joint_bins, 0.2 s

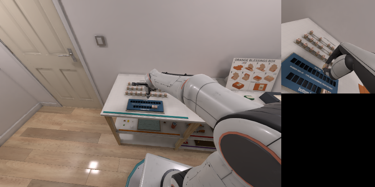R joints -31 1 117 -35 33 31, 559 264 90, 2 0 -100, 98 19 2, 7, tips 21 45 176, 22 83 178, 9 65 89, -15 61 80, -31 60 72. Torso joints 363. Base. Camera 20 179 633, 69 19 -70, 27 -96 0

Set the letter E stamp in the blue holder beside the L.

127 107 150 126 127 132 0 128 128 128 128 128 128 128 128 128 128 128 128 128 128 128 128 128 128 128
